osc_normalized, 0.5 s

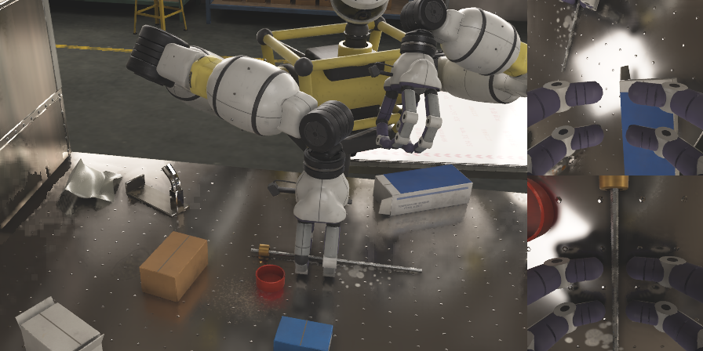R 720 -440 1054, 0 0 -100, -86 52 0, 25, tips 29 -25 210, 29 25 210, -29 25 210, -29 -25 210. L 589 -156 1214, 41 -33 -85, -87 16 -48, 28, tips 29 27 210, 29 -27 210, -29 -27 210, -29 26 210. Camera 1726 -995 1938, -80 33 -50, 38 92 1

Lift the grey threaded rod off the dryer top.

[0.000, 0.001, 0.058, -0.015, 0.013, 0.000, 0.85, 0.000, 0.031, 0.005, 0.000, -0.035, 0.001, 0.000, -0.035, 0.001, 0.000, 0.035, 0.001, 0.000, 0.000, 0.000, 0.000, 0.000, 0.000, 0.72, 0.000, 0.000, 0.000, 0.000, 0.000, 0.000, 0.000, 0.000, 0.000, 0.000, 0.000, 0.000]
